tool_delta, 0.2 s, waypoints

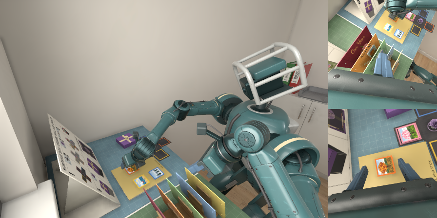R -135 565 612, -37 80 48, 80 1 60, 76. L 99 379 391, -50 80 33, 56 1 83, 0. Base. Camera 624, 1 42 91, 100 -3 0

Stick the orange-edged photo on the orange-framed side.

R500500501500500500500 L500500500500500500500 B500500500
